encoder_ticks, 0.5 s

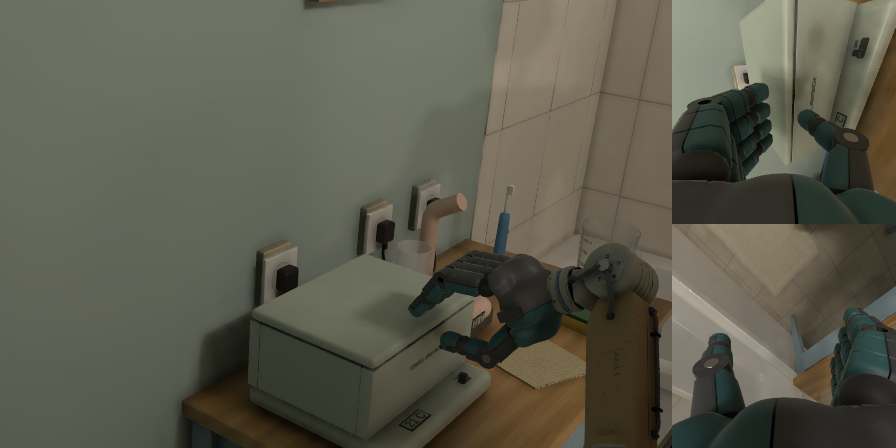R joints 57 16 62 18 -116 -81, 662 -242 891, -1 0 -100, 0 100 0, 156, tips 0 -96 181, 43 93 184, 14 93 184, -14 93 184, -43 93 184. L joints 8 15 132 -29 -94 38, 505 435 945, 60 62 -51, -36 -36 -86, 40, tips 0 34 180, 43 -31 183, 14 -31 183, -14 -31 183, -43 -31 183. Torso joints 464. Camera -551 811 1500, 92 -18 -36, -16 -98 7
2695,2233,2751,2257,731,1132,156,0,-96,181,43,93,184,14,93,184,-14,93,184,-43,93,184,2134,2215,3546,1724,974,2485,40,0,34,180,43,-31,183,14,-31,183,-14,-31,183,-43,-31,183,464

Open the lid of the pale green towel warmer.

2696,2232,2749,2256,731,1132,156,0,-96,181,43,93,184,14,93,184,-14,93,184,-43,93,184,2147,2289,3504,1789,982,2537,40,0,34,180,43,-31,184,14,-31,184,-14,-31,184,-43,-31,184,464
